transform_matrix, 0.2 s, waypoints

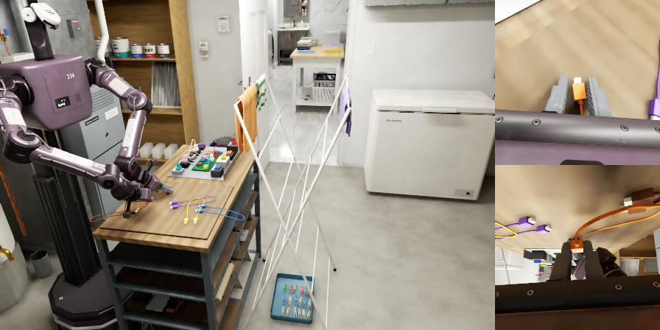R 487 -6 77, -15 75 -65, -96 -25 -8, 15. L 459 165 26, 40 61 -68, 84 -54 0, 25. Base. Camera 1457 -999 848, -40 81 -43, 90 43 -4
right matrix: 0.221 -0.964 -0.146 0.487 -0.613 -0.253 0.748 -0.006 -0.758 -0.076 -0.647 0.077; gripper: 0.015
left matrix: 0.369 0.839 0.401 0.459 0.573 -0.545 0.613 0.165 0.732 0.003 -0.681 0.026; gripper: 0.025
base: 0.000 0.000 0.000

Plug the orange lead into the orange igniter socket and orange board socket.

right matrix: 0.224 -0.964 -0.144 0.486 -0.614 -0.254 0.747 -0.006 -0.757 -0.079 -0.649 0.078; gripper: 0.000
left matrix: 0.280 0.911 0.303 0.456 0.621 -0.413 0.667 0.156 0.732 0.001 -0.681 0.026
